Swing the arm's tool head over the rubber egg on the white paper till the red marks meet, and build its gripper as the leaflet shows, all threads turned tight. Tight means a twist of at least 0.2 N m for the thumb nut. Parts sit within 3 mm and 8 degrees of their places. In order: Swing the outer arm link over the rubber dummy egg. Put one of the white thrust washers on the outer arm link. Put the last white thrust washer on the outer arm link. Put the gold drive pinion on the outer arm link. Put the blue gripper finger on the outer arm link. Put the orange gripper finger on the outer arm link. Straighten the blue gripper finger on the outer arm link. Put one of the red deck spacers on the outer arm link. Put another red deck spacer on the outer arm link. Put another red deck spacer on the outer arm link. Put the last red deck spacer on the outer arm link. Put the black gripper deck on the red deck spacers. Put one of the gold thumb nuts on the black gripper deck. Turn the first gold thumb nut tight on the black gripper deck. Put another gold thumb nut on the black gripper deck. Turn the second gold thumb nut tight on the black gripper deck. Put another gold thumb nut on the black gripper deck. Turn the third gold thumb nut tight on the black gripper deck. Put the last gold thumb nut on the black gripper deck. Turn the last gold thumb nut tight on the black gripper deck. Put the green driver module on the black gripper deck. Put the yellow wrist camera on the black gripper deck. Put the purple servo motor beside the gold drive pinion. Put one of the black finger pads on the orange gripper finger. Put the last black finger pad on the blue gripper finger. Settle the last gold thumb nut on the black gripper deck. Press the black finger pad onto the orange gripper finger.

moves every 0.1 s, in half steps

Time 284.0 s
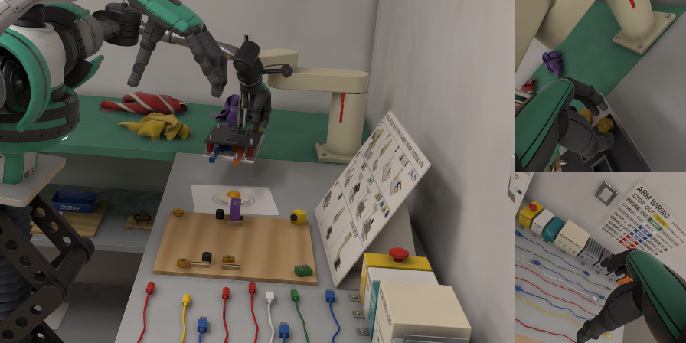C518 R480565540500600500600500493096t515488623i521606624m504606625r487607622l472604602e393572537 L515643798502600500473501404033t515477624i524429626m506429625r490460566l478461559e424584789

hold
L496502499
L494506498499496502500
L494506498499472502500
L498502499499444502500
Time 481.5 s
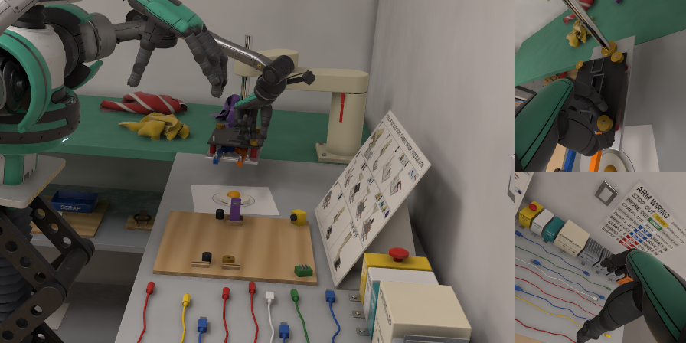C518 R480565540500600500600500493096t515488623i521606624m504606625r487607622l472604602e393571537 L513644764501600499555499416032t515477625i524430625m506429626r490459566l479460559e449580774

Ll500501501
L500498500500500500500
hold
L500500500t500494500i500504500m500505500
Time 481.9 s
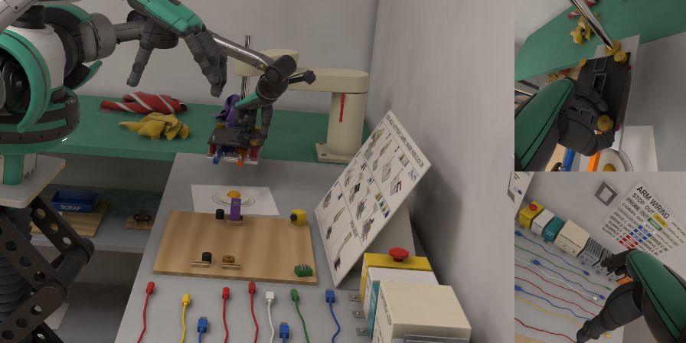C518 R480565540500600500600500493096t515488623i521606624m504606625r487607622l472604602e393571537 L513644764501600499556499417032t515477625i524430625m506430626r490459566l478461560e450580773

L500504500i500505500m500506500r500500501
Lt500494500m500506500
L500502500t500496499i500505500m500505499
Lt500495499i500501500m500502499r500500499l501500499
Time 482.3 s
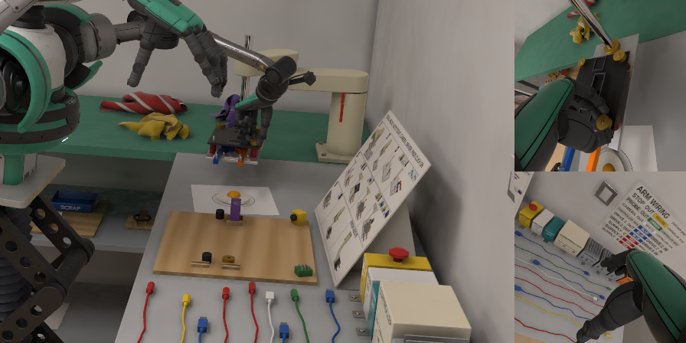C518 R480565540500600500600500493096t515488623i521606624m504606625r487607622l472604602e393571537 L513644764501600499556499417020t515471625i524436625m506436626r490459566l478461560e450581773

Lt501488496i499504498m500505497r500500497l501499498
L499500502500510500500t501482494i499506497m500508496l501500497
L499500502500536500500i499506498r500500497l501500497e481492516
L499498502500562500500t501481493i499507498m500509496r500500497l501500497
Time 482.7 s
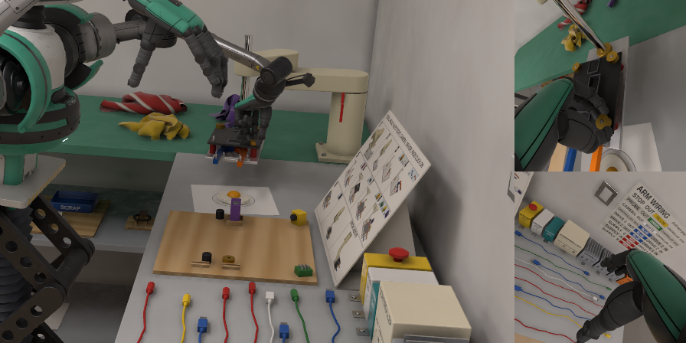C518 R481565540500600500600500493096t515488623i521606624m504606625r487607622l472604602e393571537 L514645764500600499540499408017t516469624i523437624m506437624r490460563l479461557e449580774

L499498502500580500500t501479493i499508498m499510496
L499498502500590500500r500500497l500500498
L499498502501596498500r500500497l500500498
L499498502500596497500t501480493i499507498l500500498
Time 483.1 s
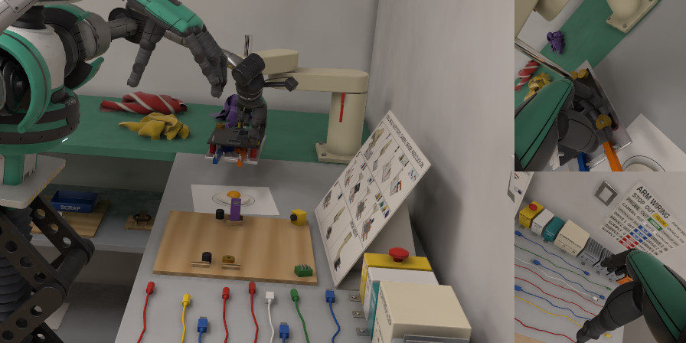C518 R480565540500600500600500493096t515488623i521606624m504606625r487607622l472604602e393571537 L513645764500600500476500403016t516469624i523438624m505437624r491460559l479461554e438581783

L499498502498594499500t500482494i499506498m500508497r500499497l500499498
L499498502500594500500t500483494i499505498l500499498
L499498502501596498500t500484495i499505499m500507498r499499498
L500498503500596497500t499485495r499499499l500499499
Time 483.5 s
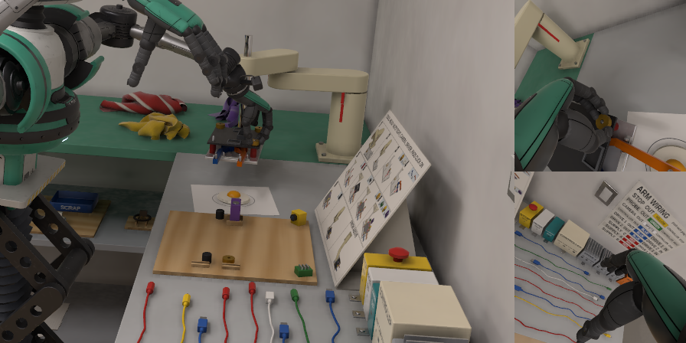C518 R480565540500600500600500493096t515488623i521606624m504606625r487607622l472604602e393571537 L513645763500600500419500441017t516469624i523437625m505437625r490459557l479460552e421586790

L500498503498596499500r499499499
L500498503498592499500l500499499
L503498503500582497500t499487496i500505498m501506497r500499499
L503498503498562496500t499492498i500503499m500504498
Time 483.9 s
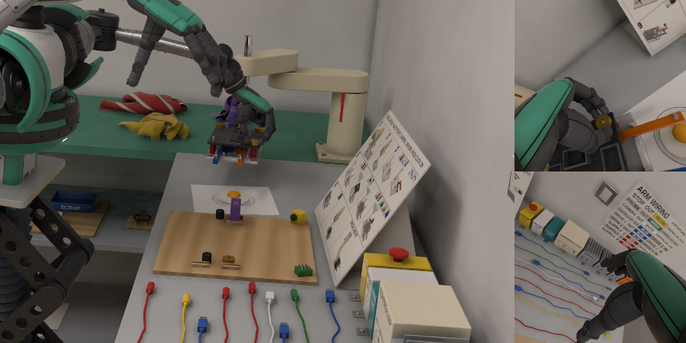C518 R480565540500600500600500493096t515488623i521606624m504606625r487607622l472604602e393571537 L513645764500600500400500499017t516469624i524438625m506437625r490458556l478459551e409590792

L503498503498534499500t500498500i500501500m500501500r500500501
L502498501498512499500t500501500i499499500m499499500r500501501l500500501
L502496501i499498500m500498500
L502496501500486500500t500501499i500497500m500497500
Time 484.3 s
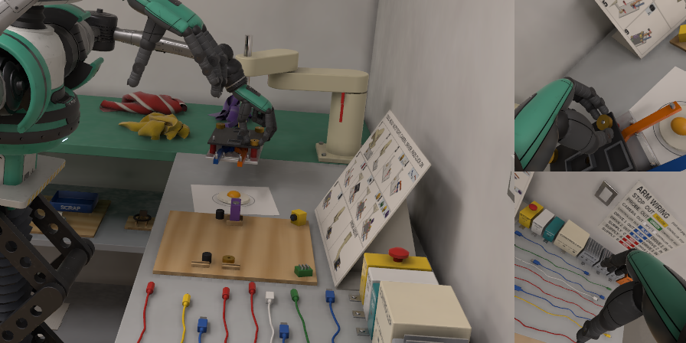C518 R480565540500600500600500493096t515488623i521606624m504606625r487607622l472604602e393571537 L513644764501600500400501508021t516472624i523436625m505436625r490459557l478459552e408590792

L502496501500454500500t500501499i500497500m500497500
L500498500499426502500t500504499i500495500m500495500r500500502l500500501
L498500499499408502500t499505500i500496500r500501504l501502505
L501500498500396500500m501497500r500501503e569476488
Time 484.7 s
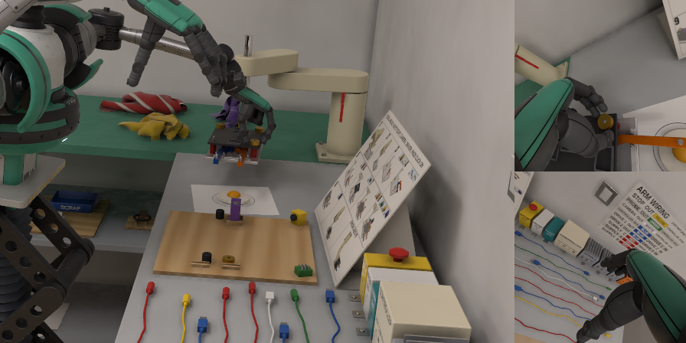C518 R480565540500600500600500493096t515488623i521606624m504606625r487607622l472604602e393571537 L513644764500600499411499454030t516476624i523431625m506431625r490459560l478460554e412588792

Re500500500 L501500498503390500500t499502501i501498501r500501506l500501502e588462478
L502498501502386501500l500500502
L502498504502386501500m500499500r500500504
L502498501502386501500r500500502
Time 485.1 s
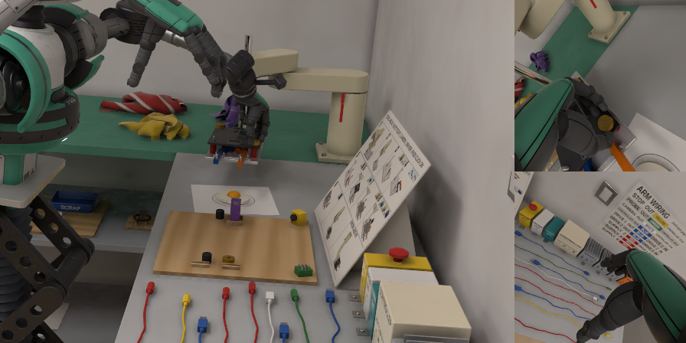C518 R480565540500600500600500493096t515488623i521606624m504606625r487607622l472604602e393572537 L513644764501600499472499404033t515477624i524429626m506430625r490460565l478460557e431581786

L500500500502386501500l500500502
L498500499500390503500t500495500i500505500m500504500r500500501l501501502e582488444
L498500499500402503500t500494500i500507500
L501498498500422503500i500507500m500505500
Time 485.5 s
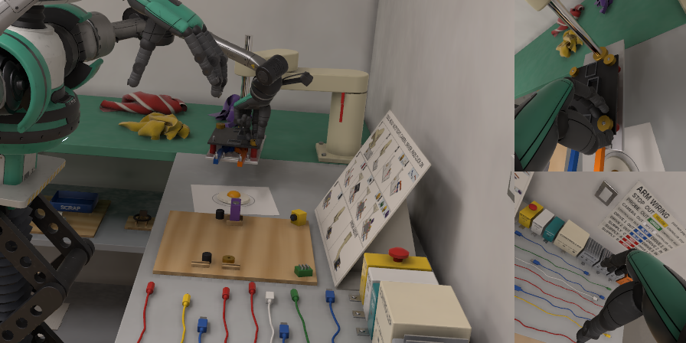C518 R480565540500600500600500493096t515488623i521606624m504606625r487607622l472604602e393571537 L513644764501600500545499411024t515473625i524434626m506433625r490460566l479461559e447579776

L498502499500458503500t500495500i500505499m500505500
Lt500499499i500502499m500499500
L499502502t501491498i499505499m500503499r500500499l500499499
L500500500500508500500t502483495i498508498m500506498r500500497l500500498
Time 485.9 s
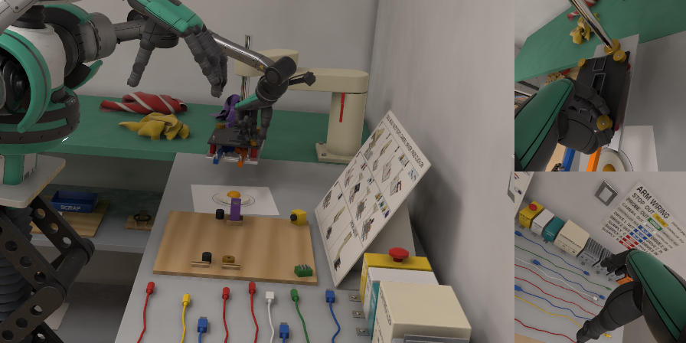C518 R480565540500600500600500493096t515488623i521606624m504606625r487607622l472604602e393571537 L513645764500600500555500416019t515471624i524438625m506436625r490460566l479461559e451580773

L500500500500532500500t502476492i498512496m499510496l501500497
L499500502500560500500t502479493i498511496r500500497l501500497
L499500502500580500500t502481494i498512496m500507497r500500497
L499498502500590500500t501484495i498509497m501505498r500500497l500500498
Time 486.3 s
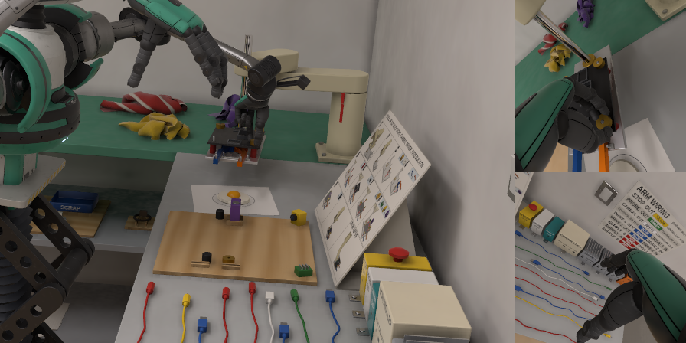C518 R480565540500600500600500493096t515488623i521606624m504606625r487607622l472604602e393571537 L513645764500600500512500401016t516469624i524439625m506438624r490460562l479461556e445579778

L499498502498594499500i499509498r500500497l500500498
L499498502498596499500t500486496i499508498m500504499r500500497l500500498
L499500502501596498500t500487496i499507498l500499498
L499500502501596498500t500489497i499506498m500503499r500499497l500499498
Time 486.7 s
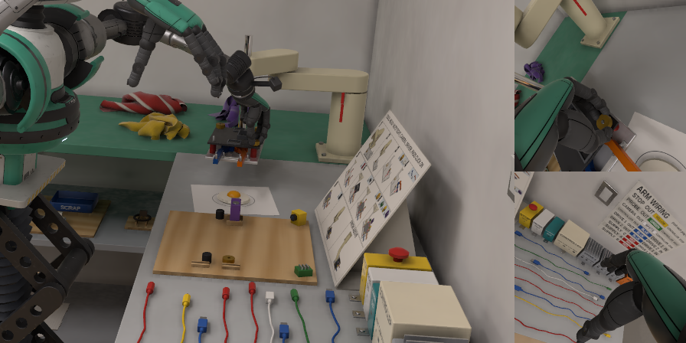C518 R480565540500600500600500493096t515488623i521606624m504606625r487607622l472604602e393571537 L513645764500600500446500416016t516469624i524439625m506438624r490460559l479460553e429583787

L499498502498594499500t499490497i499505498m500502499
L500498500498594499500t499492498l500499499
L500500500500596497500m500502499r499499499l500499499
L500498500500594497500
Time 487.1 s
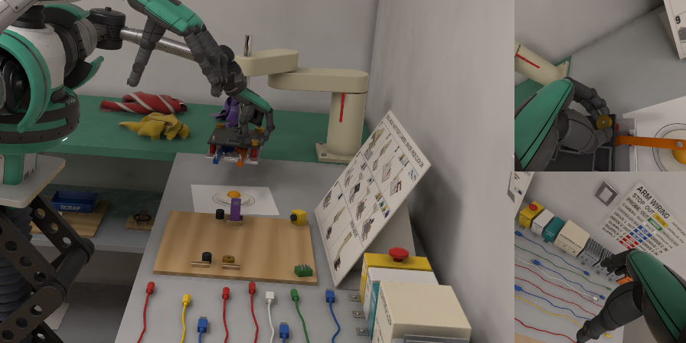C518 R480565540500600500600500493096t515488623i521606624m504606625r487607622l472604602e393571537 L513645764500600500405500470017t516469624i524439625m506437624r490459557l478459551e413588792

L500498503498582499500r500498499l500499499
L502498501498566499500t499495499i499503500m500501500r500499500
L502498501498538499500t499499500i500501500r500501500l500500501
L500498500498514499500t499501500i500499500m500499500l500501501
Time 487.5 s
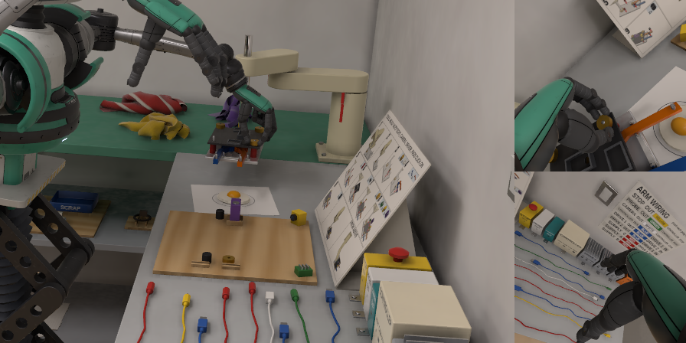C518 R480565540500600500600500493096t515488623i521606624m504606625r487607622l472604602e393571537 L513644764500600500400500509018t517471625i524439626m506437625r490459557l478459551e408590792

Lt499501500i500498500m500499500
L500496503500488500500t499502500i500497500m500498500
L502496501500458500500t499502500i500497500m500497500
L498498499500430500500t499505500i500493500m500495500r500500502l501500502
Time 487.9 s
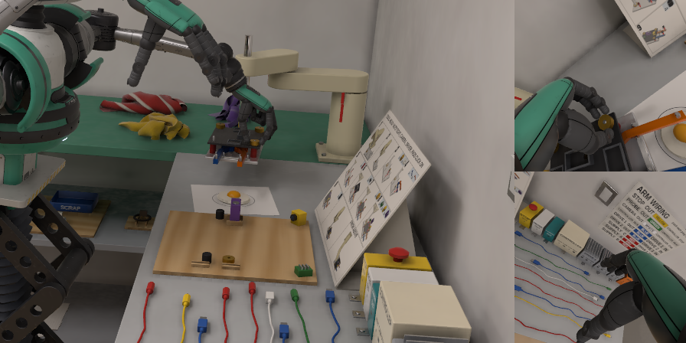C518 R480565540500600500600500493096t515488623i521606624m504606625r487607622l472604602e393571537 L513644764500600499401500489023t516473625i524435625m506434625r490459557l478459552e409589792

L500500497500408500500r500500504
L501500498500396500500r500501504l501501505
Re500502500 L503500500500390500500m501498501r500500506e588464478
L502500501502388501500r500500504l500500503
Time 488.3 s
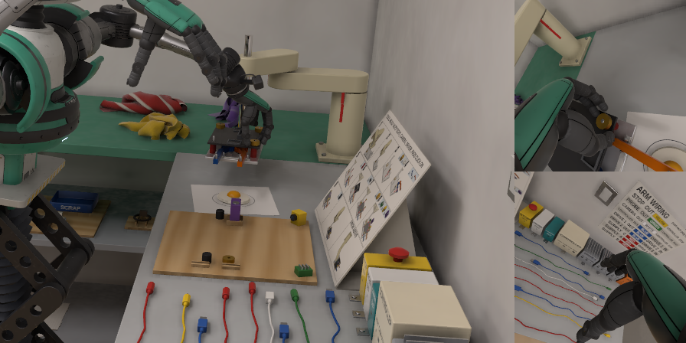C518 R480565540500600500600500493096t515488623i521606624m504606625r487607622l472604602e393572537 L513644764501600498435500424032t515477625i524430625m506430625r490460563l479460557e420586790

L502494504503386503500r500499503l500500502
L500500500500386503500r500500502l500500502
L501500498502386501500r500500502
L498500499502390501500e581486446
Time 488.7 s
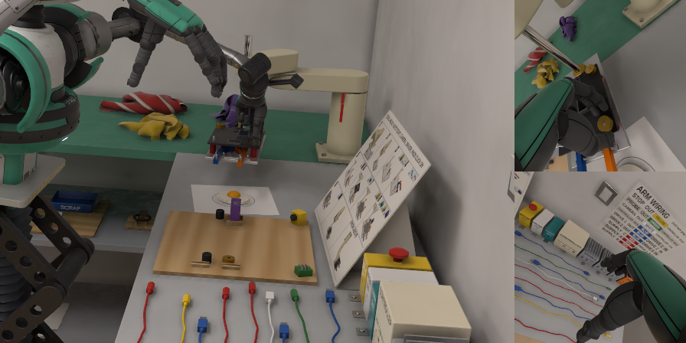C518 R480565540500600500600500493096t515488623i521606624m504606625r487607622l472604602e393572537 L513644764501600499511499401032t515477625i524430625m507430626r490460565l478460559e440580781

L498500499500400503500
L500498500500420503500l501501501
L498500499500454503500
hold
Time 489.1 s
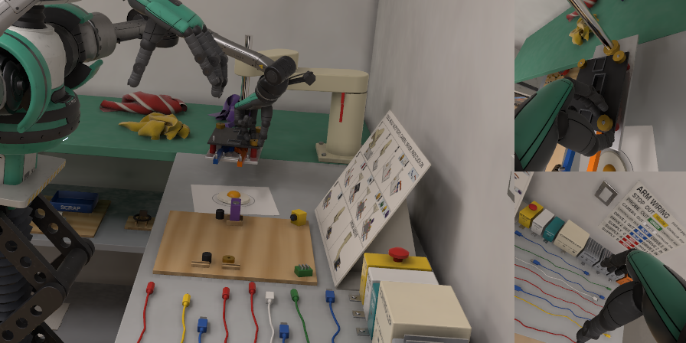C518 R480565540500600500600500493096t515488623i521606624m504606625r487607622l472604602e393572537 L513644764500600500555499417032t515477625i524430625m507430626r490460566l479461560e450579773

L500498500500498500500
hold
hold
L500502500
Lt500496500i499504500m500504500
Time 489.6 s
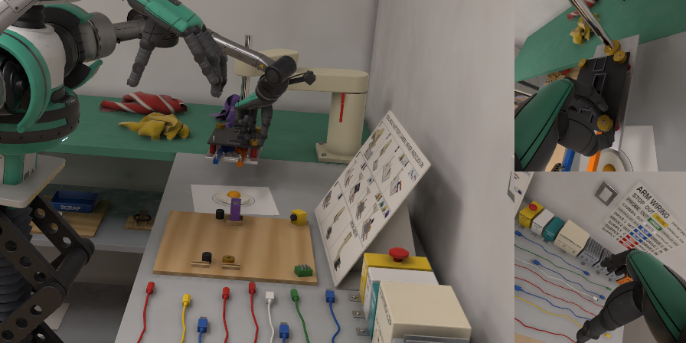C518 R480565540500600500600500493096t515488623i521606624m504606625r487607622l472604602e393572537 L513644764501600500555499417032t515477625i524430625m507430626r490460566l479461560e451579773

Lt500490500i499510500m500510500
Lt500497500i500503500m500502500
Lt500489498i500505499m499505498r500500499l500500499
Lt501481493i499507497m499508496r500500497l500500497
